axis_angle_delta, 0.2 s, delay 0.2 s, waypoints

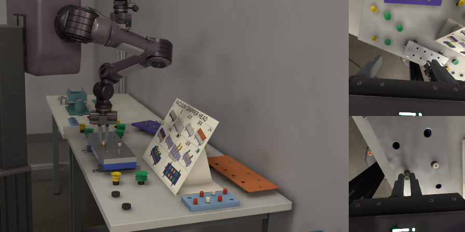R 280 -18 100, 0 0 -100, 83 -56 0, 13. L 487 183 494, 0 0 -100, 0 -100 0, 110. Base. Camera -649 -1555 640, 63 74 -23, 77 -64 4

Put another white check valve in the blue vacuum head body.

right position: 0.1 0.0 -1.0; rotation: 0.95 0.30 -0.03 0.5; gripper: 0.8
left rotation: 0.47 -0.88 0.05 0.1
base: 0.1 0.0 0.0
